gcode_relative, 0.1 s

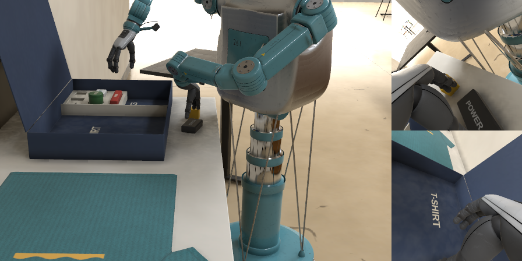R 400 -369 208, 0 0 -100, 98 19 0, 68, tips 15 5 124, 21 88 126, 4 88 126. L 264 -132 71, 1 0 -100, 84 54 1, 96, tips 15 12 123, 21 -106 124, 4 -106 125. Base. Camera 1482 1322 690, -61 -72 -34, -77 64 2

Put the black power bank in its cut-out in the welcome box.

T1 G91 G1 X0.0 Y0.0 Z0.0 A0.0 B0.0 C0.0 S68.9
